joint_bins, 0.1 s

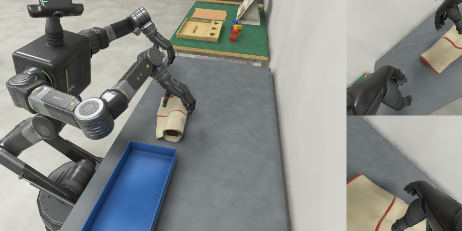R joints 101 22 -77 99 59 -92 71, 550 -21 76, 0 0 -100, 100 4 0, 92, tips 15 -7 125, 21 100 125, 4 101 125, -13 101 122, -28 99 105. L joints 102 68 -63 133 78 -94 62, 414 250 117, 0 0 -100, -100 0 0, 37, tips 15 -21 124, 21 -73 126, 4 -73 125, -12 -72 122, -28 -75 109. Torso joints 191. Base. Camera 723 -878 690, -17 78 -60, 97 24 3

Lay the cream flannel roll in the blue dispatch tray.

124 129 126 130 124 131 128 243 128 128 128 128 128 128 128 128 128 128 128 128 128 128 128 128 128 128 128 128 128 128 98 128 128 128 128 128 128 128 128 128 128 128 128 128 128 128 128 128 128 128
